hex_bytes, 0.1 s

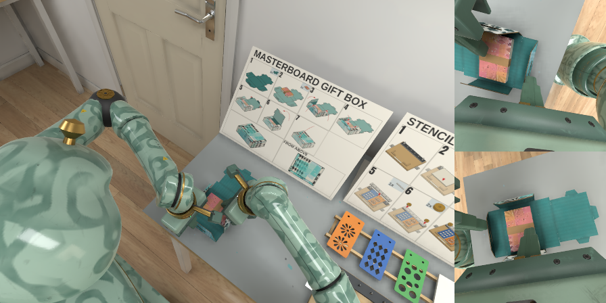R 40 718 324, -40 87 31, 59 -1 81, 0. L -52 719 269, 13 99 4, -58 10 -81, 0. Base. Camera 748, 5 82 58, 100 -6 0

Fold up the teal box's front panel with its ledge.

800800800800800800FFF7F87E58287DF8277F8FFF800800800
